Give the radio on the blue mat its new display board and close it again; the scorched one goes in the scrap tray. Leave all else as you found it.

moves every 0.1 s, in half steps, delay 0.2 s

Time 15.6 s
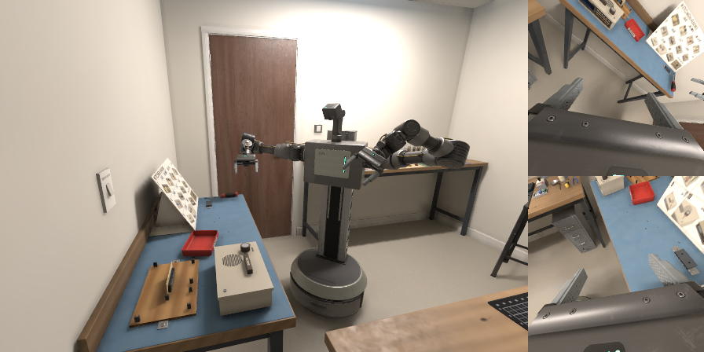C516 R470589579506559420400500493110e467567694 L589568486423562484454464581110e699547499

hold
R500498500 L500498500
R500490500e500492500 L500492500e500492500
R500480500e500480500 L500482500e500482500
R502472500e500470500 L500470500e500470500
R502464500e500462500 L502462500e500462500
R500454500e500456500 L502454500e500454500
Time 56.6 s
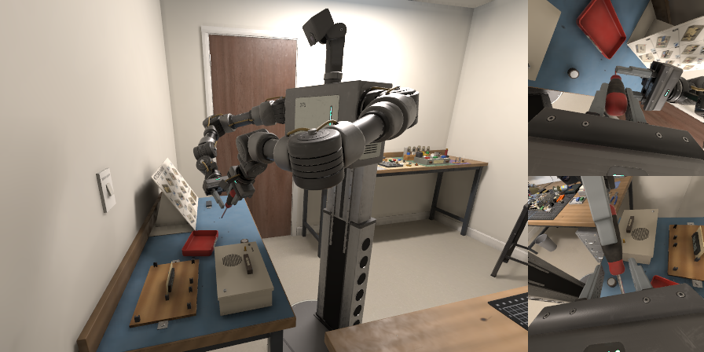C516 R463587457551554433420501440044e432520561 L466579450463576553460436565029e523522359

R483482521 L515472393465596518500e505400474
R485484519 L515474381461606520500e497388486
R489488516 L516478375459610520500
R491490512 L514484370459612520500
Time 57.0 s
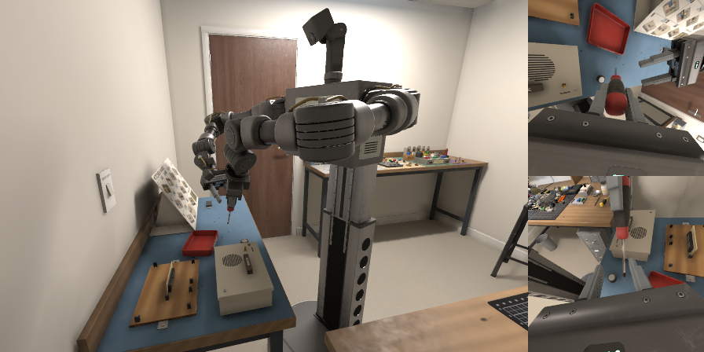C516 R460584461551554433420501440044e433518564 L469575434482584552505448585029e524510355

R494494510 L512488368457612520500
R496496506 L510492366457612520500
L508496370459606520500
L505498380463596518500
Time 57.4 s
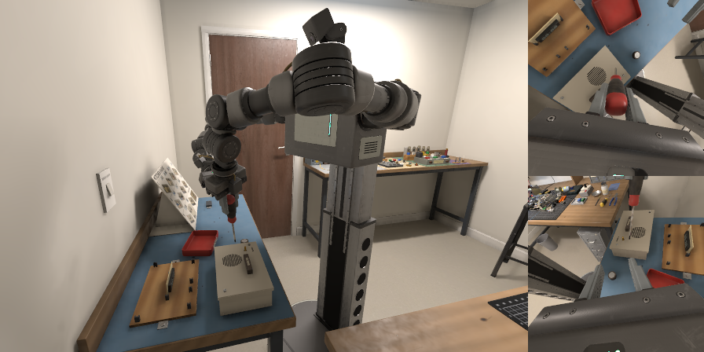C516 R458582463551554433420501440044e433516567 L471572409502595532571476566029e522490357

L504498402469578515500
L502496422475564511500
L502498448484544507500
L499498468490528506500
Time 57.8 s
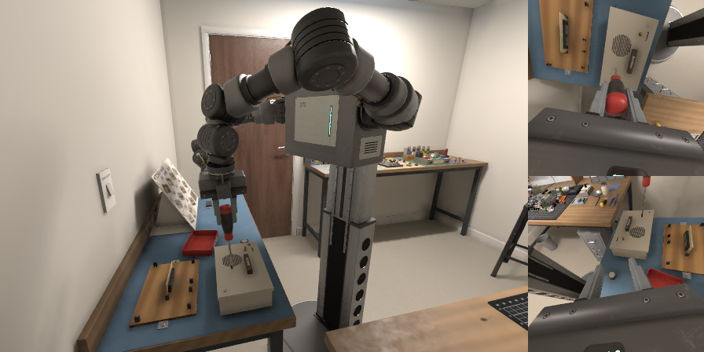C516 R458582463551554433420501440044e433516567 L472572385503600506599497511029e523476360

L501500486494514504500
L500498494
hold
hold
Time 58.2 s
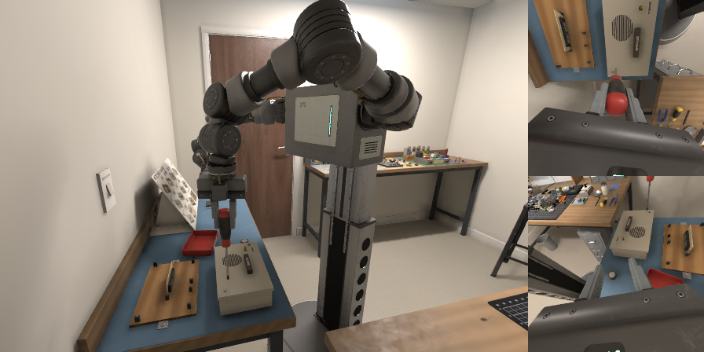C516 R458582463551554433420501440044e433516567 L472572381500600500600500498029e524474360

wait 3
L498500498
L498500494500502500500
L497502488502504500500
L497502484502506500500
L495502482502508500500
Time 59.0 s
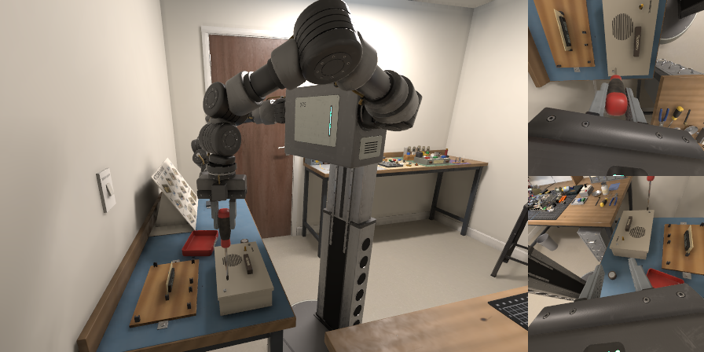C516 R458582463551554433420501440044e433516567 L472572380500600500600500498029e524474360

L495502484500508500500
L497502488
L498504492500504500500
L500506496
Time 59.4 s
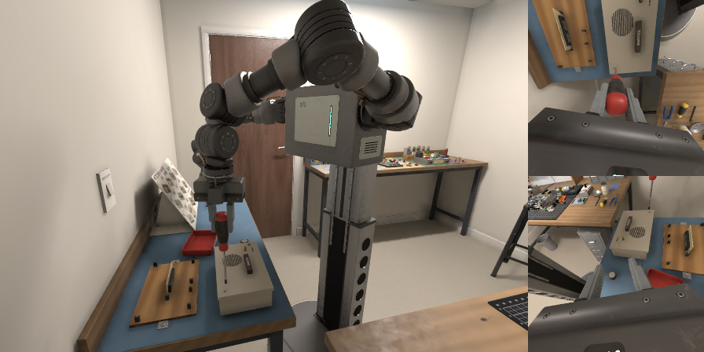C516 R458582463551554433420501440044e433516567 L471572377500600501600500493029e524475359

L500508498
L500508498
L500510500
L500512500
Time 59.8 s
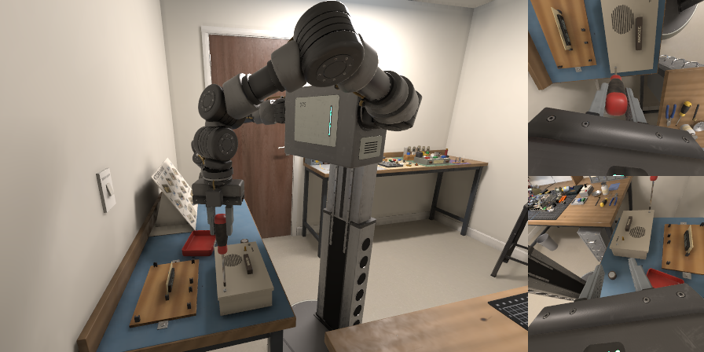C516 R458582463551554433420501440044e433516567 L471573376500600501600500491029e524475359

L500512500500492500500e498504502
L500508500500450500500
L500502502500404500500
R500498500 L500502502500376500500
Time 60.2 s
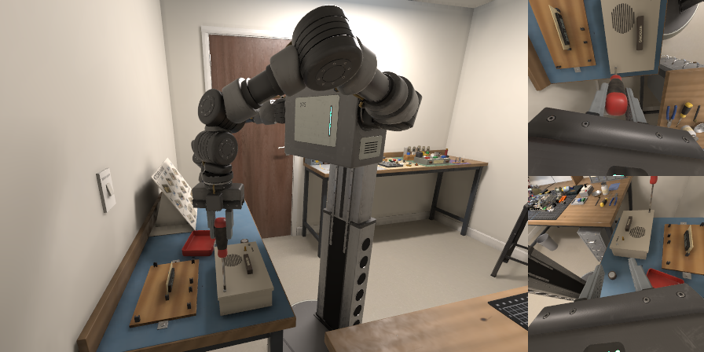C516 R458582463551554433420501440044e433516567 L471576376501600501600500496029e523477359

L498502500502368502500
L498502500502368502500
L498502500502366502500
L498502500502368502500e504520490
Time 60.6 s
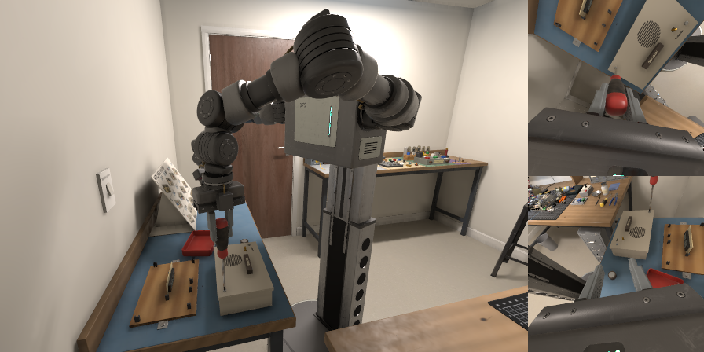C516 R458582463551554433420501440044e433516567 L471576376500600500572500570029e524483357

R500500500 L498502500502368502500e502506496
L498502500500368502500e500498500
L498502500500368502500e500500500
L498502498500370502500e500500500
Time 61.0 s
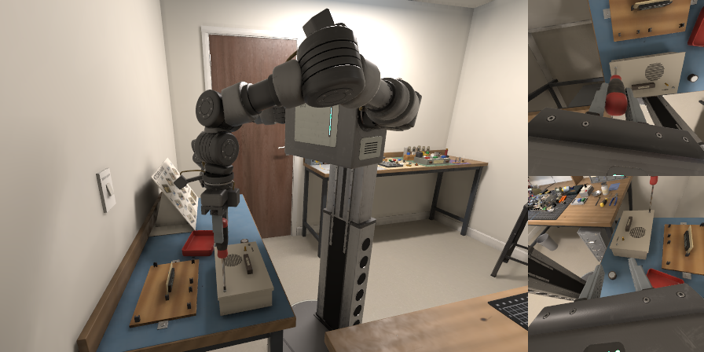C516 R458582463551554433420501440044e433516567 L471576376499600500489500599029e524485356

L498502498500370502500e500500500
L498502498500368502500e500500500
L498502498500366502500e500502500
L500502498500368502500e500500500
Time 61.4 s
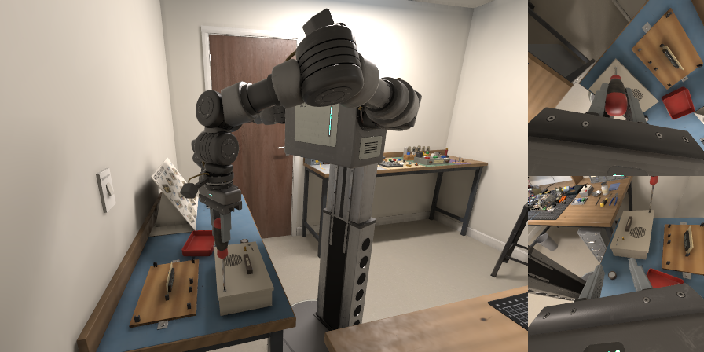C516 R458582463551554433420501440044e433516567 L471576376500600499416500555029e524485356

L500502498500368502500e500500500
L500502498500368500500e500500500
L500502498500368500500e500502500
L500502498500366500500e500494502
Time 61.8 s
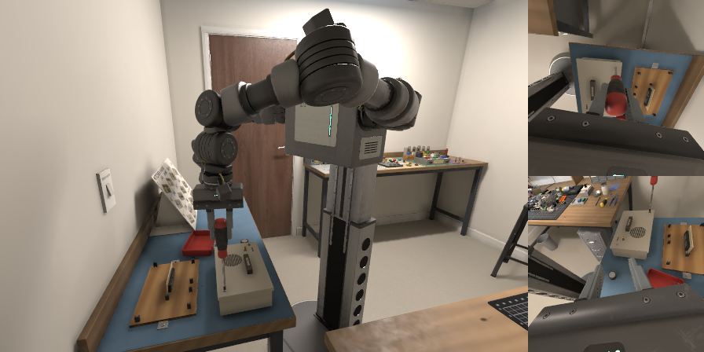C516 R458582463551554433420500440044e433516567 L471576376500600499402500479029e524485356

L502502500500368500500
L502502500498370500500e500500500
L502502500498376500500
L500502500500418500500
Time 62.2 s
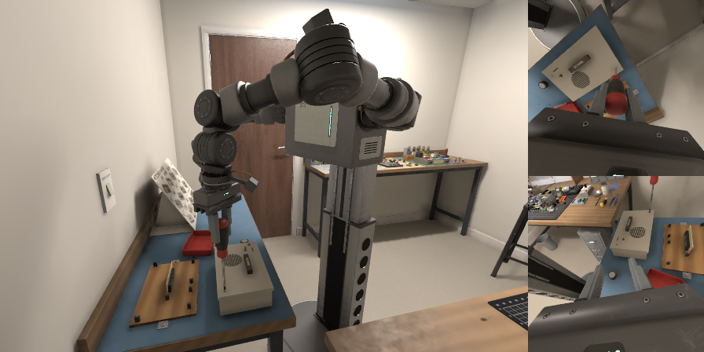C516 R458582464551554433420501440044e433516567 L471576376501600500466500406029e524485356

L500502500500464500500
hold
hold
hold
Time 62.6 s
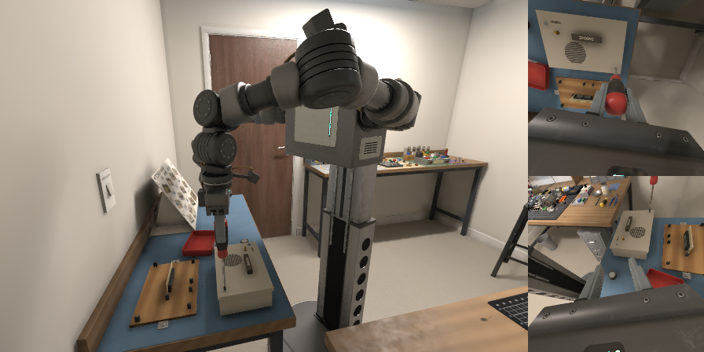C516 R458582463551554433420501440044e433516567 L471576376502600500513500401029e524486356

L502494498500512500500e502484502
L502488498500530500500
L500486498500568500500
L500492500500604500500
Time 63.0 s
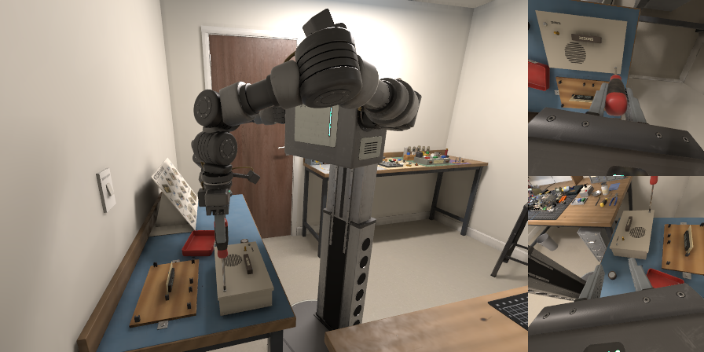C516 R458582463551554433420501440044e433516567 L471575375501600500505500400029e524484356

L500496500500626500500
L498498500500632500500e495472514
L498500500500632500500
L498500500500632502500e495470516
